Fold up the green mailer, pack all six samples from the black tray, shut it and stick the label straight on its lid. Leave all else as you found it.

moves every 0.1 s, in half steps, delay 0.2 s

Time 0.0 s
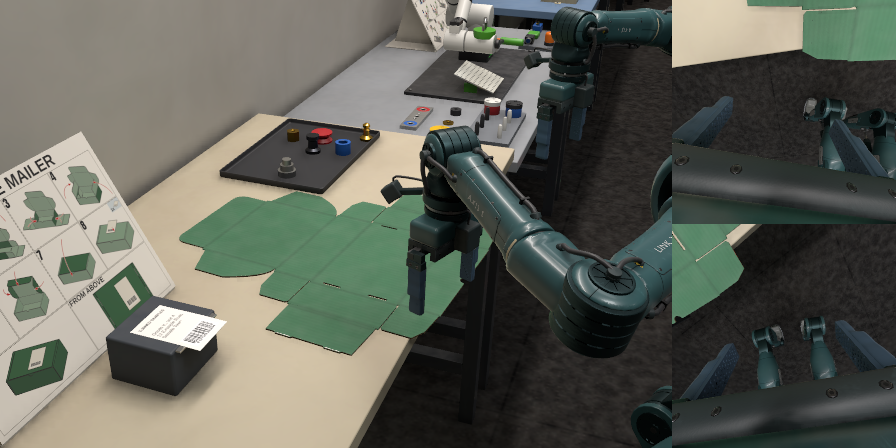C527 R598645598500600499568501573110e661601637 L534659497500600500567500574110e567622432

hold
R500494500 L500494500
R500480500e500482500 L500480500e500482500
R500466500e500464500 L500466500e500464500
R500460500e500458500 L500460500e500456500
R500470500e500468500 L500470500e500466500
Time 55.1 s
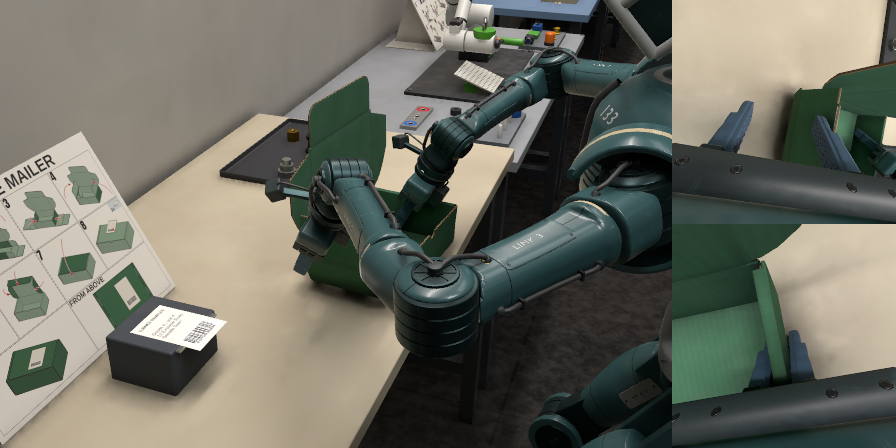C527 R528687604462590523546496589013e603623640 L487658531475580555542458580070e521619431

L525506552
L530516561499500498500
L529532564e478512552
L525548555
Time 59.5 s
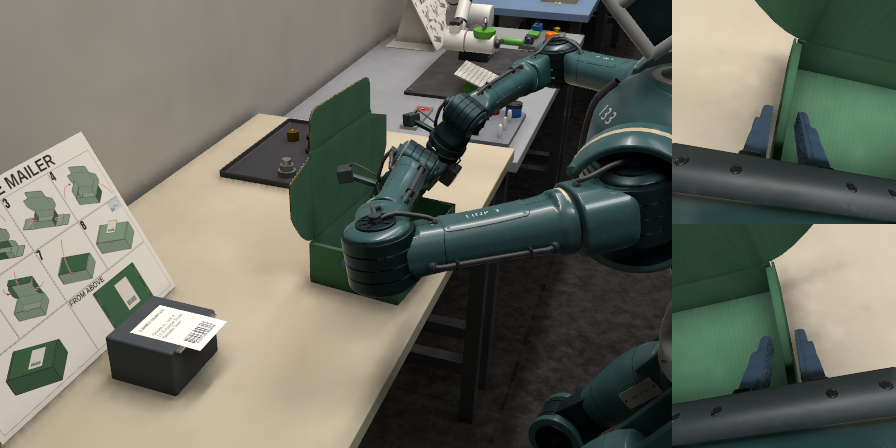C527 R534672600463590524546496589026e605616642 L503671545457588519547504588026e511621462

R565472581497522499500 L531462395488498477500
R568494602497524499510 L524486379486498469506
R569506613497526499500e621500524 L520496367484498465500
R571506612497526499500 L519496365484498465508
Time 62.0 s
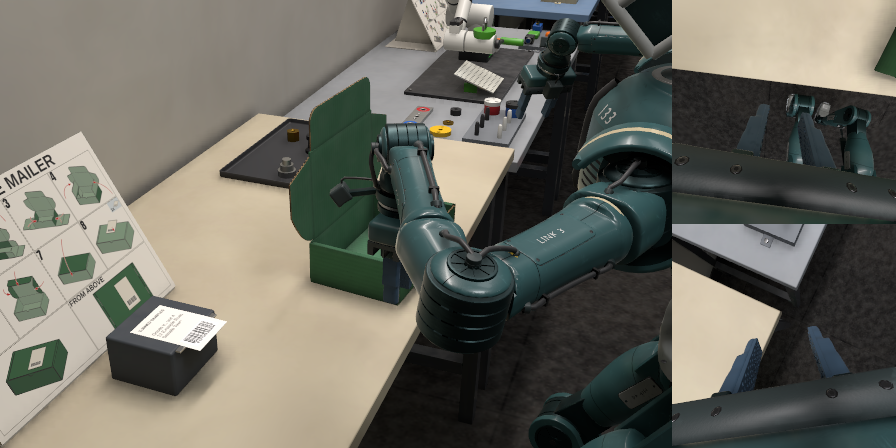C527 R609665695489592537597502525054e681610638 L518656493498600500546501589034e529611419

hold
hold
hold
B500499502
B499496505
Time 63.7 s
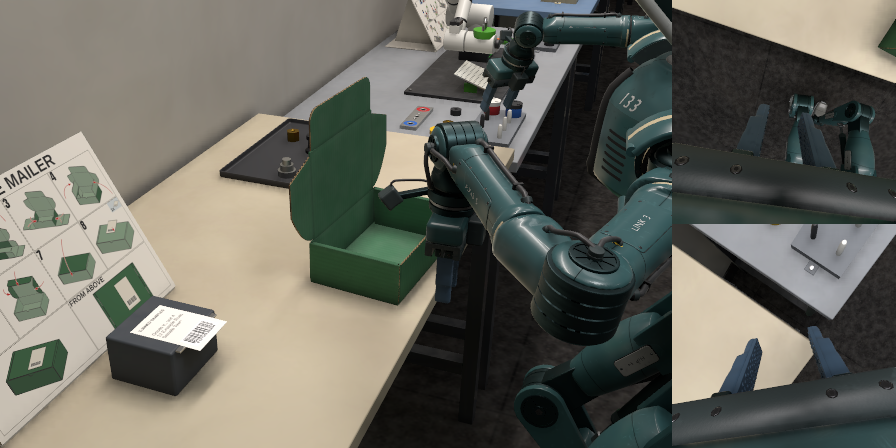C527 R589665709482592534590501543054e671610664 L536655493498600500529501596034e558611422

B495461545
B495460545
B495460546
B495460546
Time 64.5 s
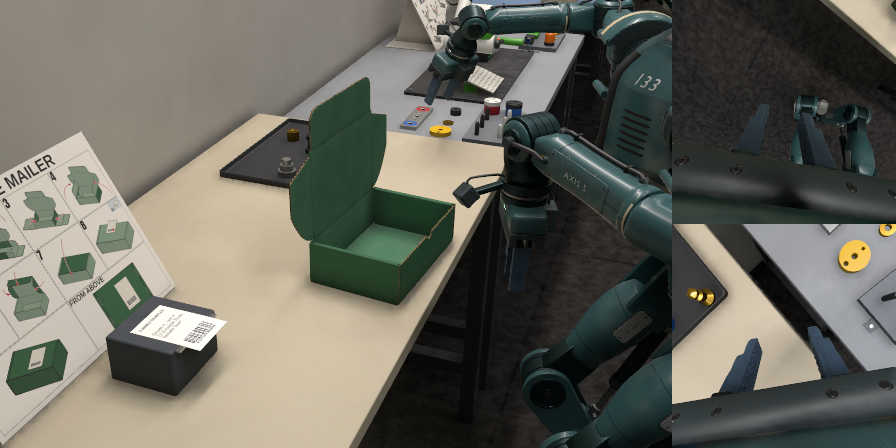C527 R554665723473592528575502566054e644610704 L563655501498600499501501600034e606611440

B496464541
B495466539
B495467537
B496470534
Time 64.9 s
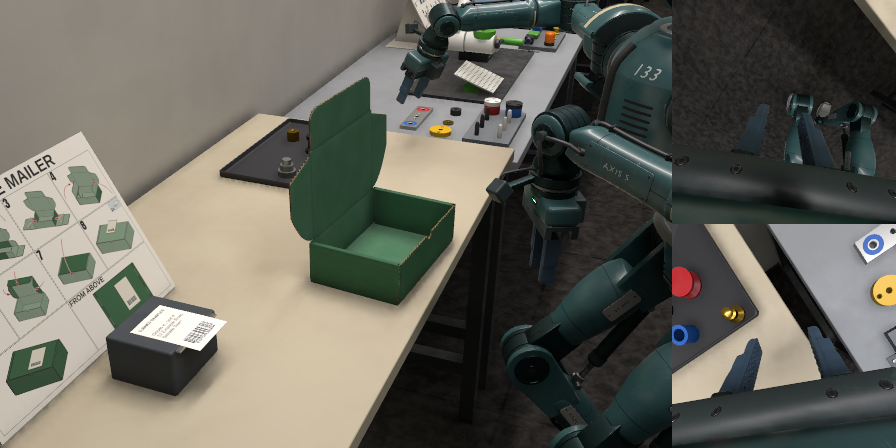C527 R538665726470592525566502575054e629610718 L573655506499600499489501599034e624611452

B497473531
B497476528
B497478525
B497481521
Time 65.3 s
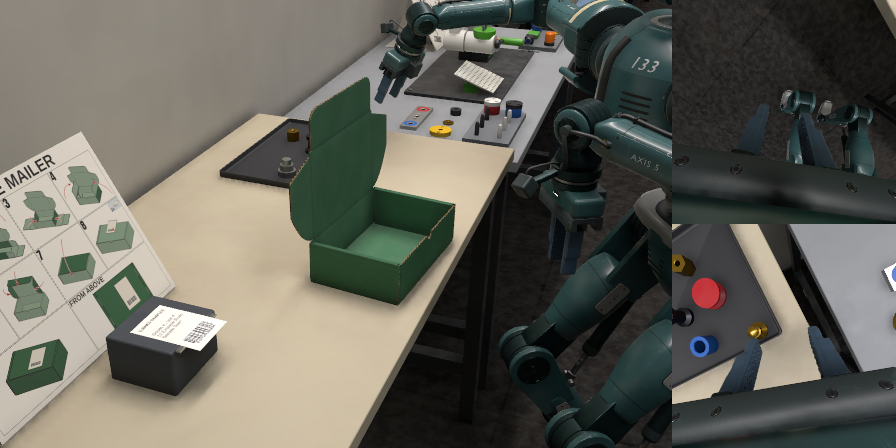C527 R525665727468592522559501581054e617610728 L581655512499600499479501598034e636611462

B497485517
B498489513
B499492509
B500496505
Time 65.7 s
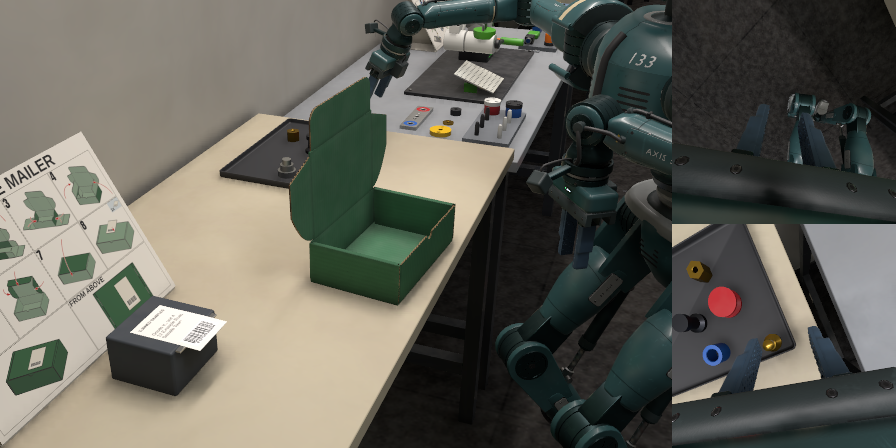C527 R519665727467592520555502583054e611610732 L585655515499600499475501597034e642611467

hold
hold
hold
hold
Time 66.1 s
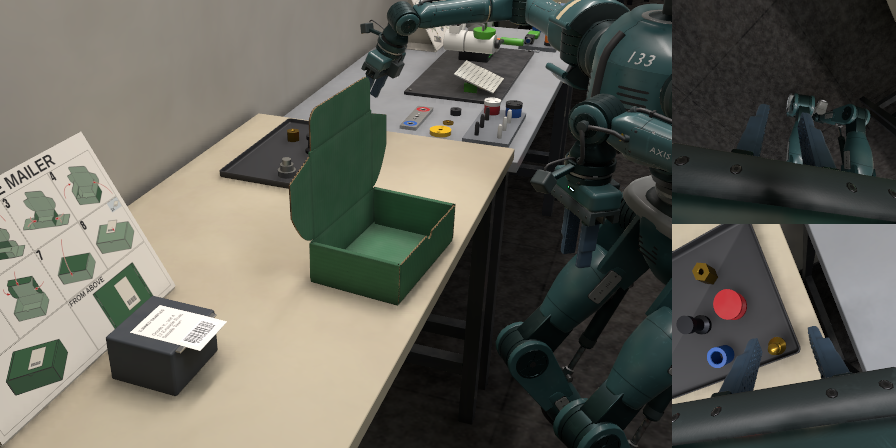C527 R517665726467592520554502584054e608610733 L586655515499600499473501596034e644611469

R491528477501486498492
R484556457501474496500
R487576463501480496500
R493578486501492498495
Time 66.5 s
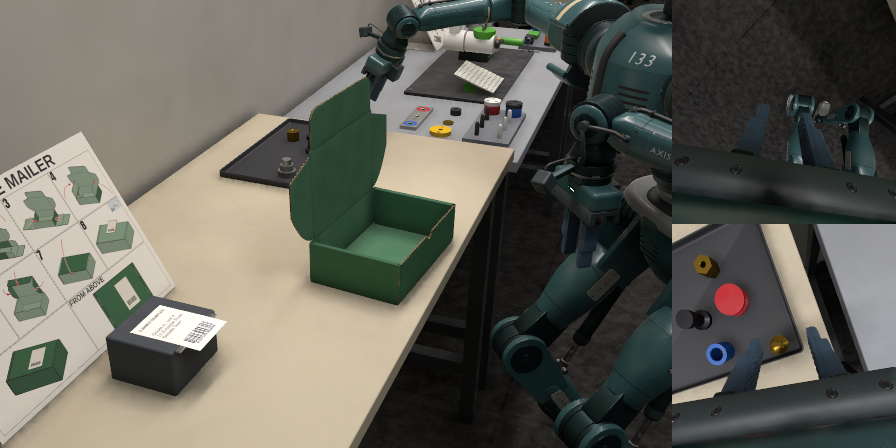C527 R516669723466593518548501587046e607610733 L586655515499600499473501596034e644611469

R499562498
R500542500
R500518500
hold
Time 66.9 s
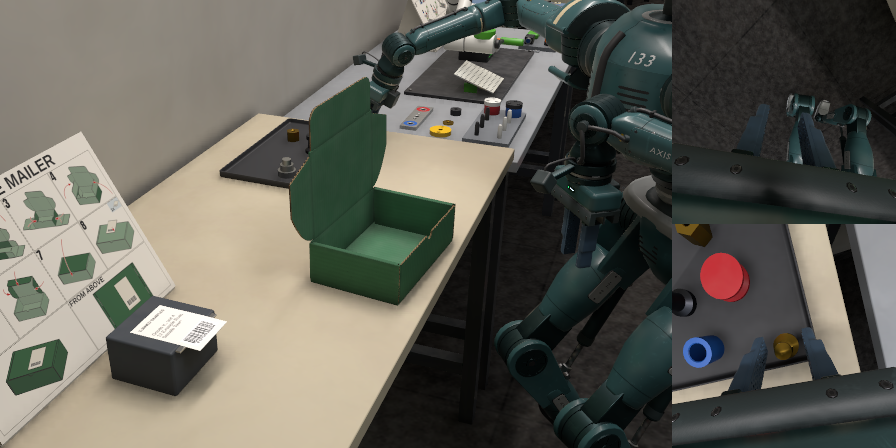C527 R514683720467593516543500590041e602611732 L586655515499600499473501596034e644611469

R500500500
R500500500500500500472
hold
hold
hold
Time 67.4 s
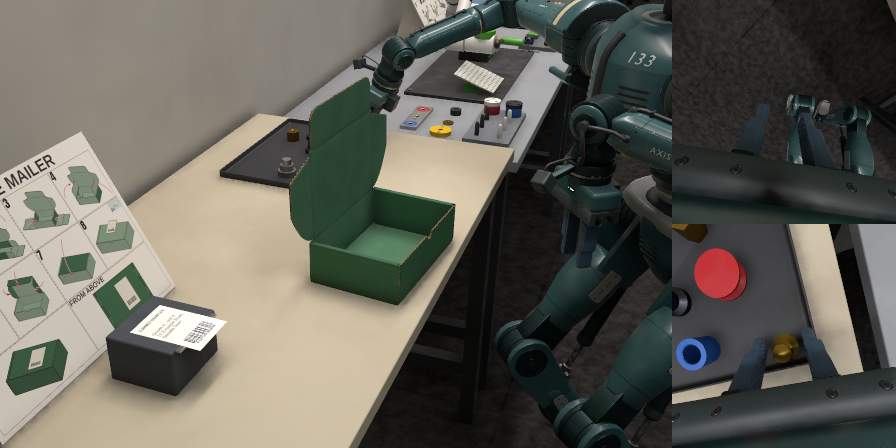C527 R514685720467593516543500590037e601611732 L586655515499600499473501596034e644611469

hold
hold
hold
R500500500500500500490
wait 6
R502498501
hold
hold
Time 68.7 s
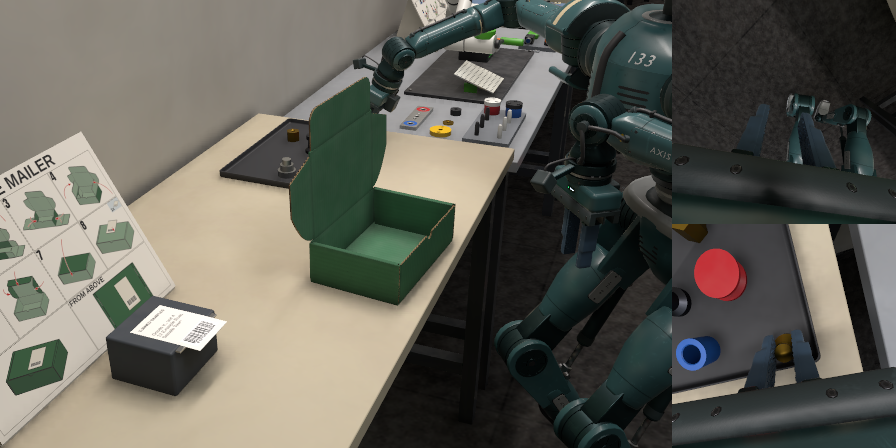C527 R514685720467593516543500590019e601611732 L586655515499600499473501596034e644611469

hold
R503448490
R508404475
R523406442
R534440410500502500500
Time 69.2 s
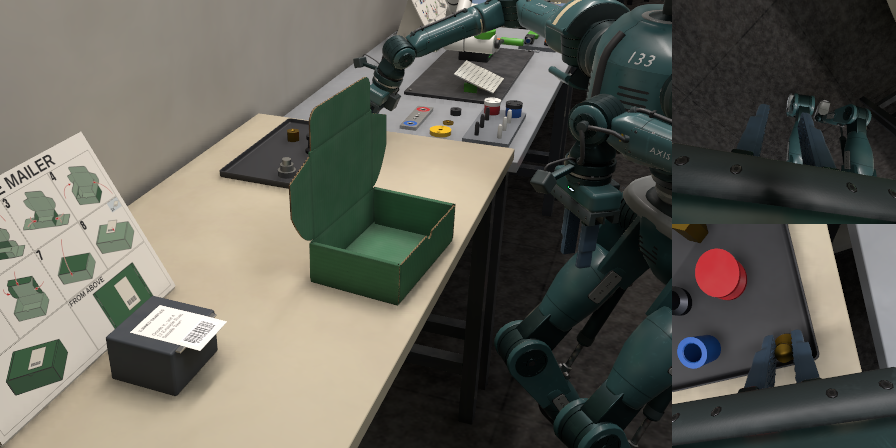C527 R515681720467593516543500590018e603611732 L586655515499600499473501596034e644611469

R539464388
R543478381
R546486380
R544486379499502498500
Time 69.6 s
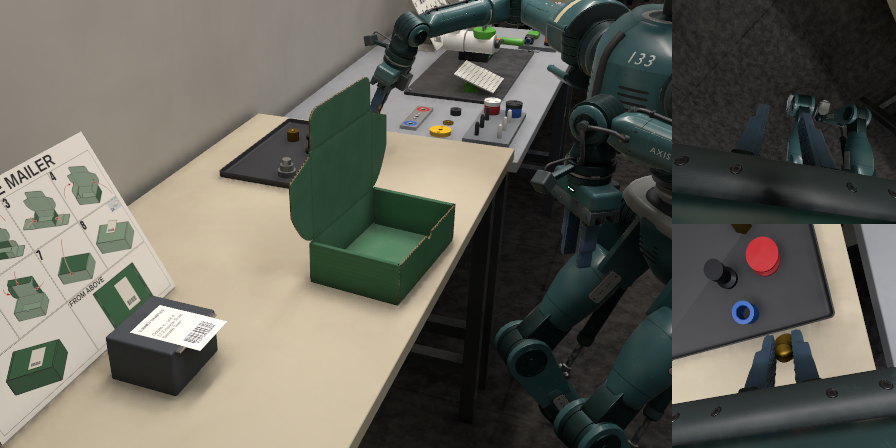C527 R521666703466593516544500590018e604610732 L586655515499600499473501596034e644611469

R544486379
R544486379e415502468
R541488381e406498455
R540486378e392496439
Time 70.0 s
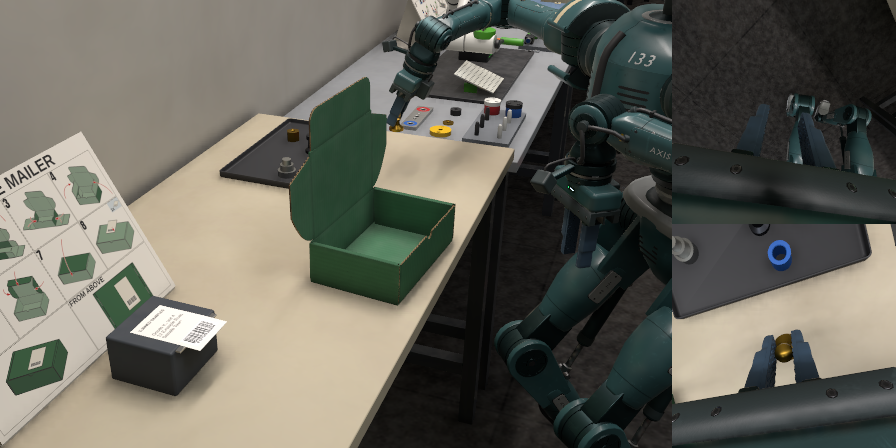C527 R530663678467593517545500589018e593611729 L586655515499600499473501596034e644611469

R528488377501502498500
R514488375
R491492376
R472496379e412498386
